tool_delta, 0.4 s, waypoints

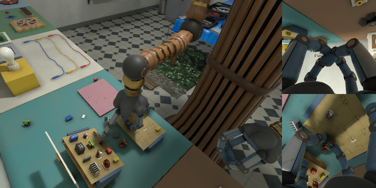R -17 585 412, -6 100 -4, 67 1 -74, 26, tips 0 -22 178, 116 0 177, 1 24 178, -115 0 177. L 294 518 230, -75 64 -17, 60 54 -59, 0, tips 0 -4 134, 8 6 151, -2 -6 152, -7 7 152. Base. Camera 652, 4 70 71, 100 -6 0

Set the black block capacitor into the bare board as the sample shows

R501500498500500500485t500506497i500500500m500490495r500500500 L500500500500500500500t500512529i500493377m503496374r496491373 B500500500
